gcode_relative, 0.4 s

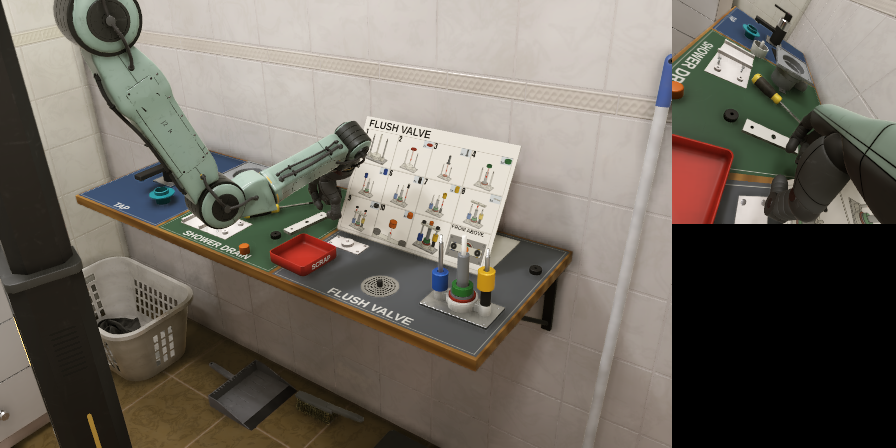R 562 130 59, 0 -1 -100, 9 100 -1, 23, tips 22 27 129, 22 85 130, 8 52 90, -14 48 80. Base. Camera -185 -1135 802, 46 75 -47, 84 -55 -6

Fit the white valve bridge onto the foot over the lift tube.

G91 G1 X-9.2 Y68.9 Z-18.8 A-0.2 B0.3 C12.0 S23.0
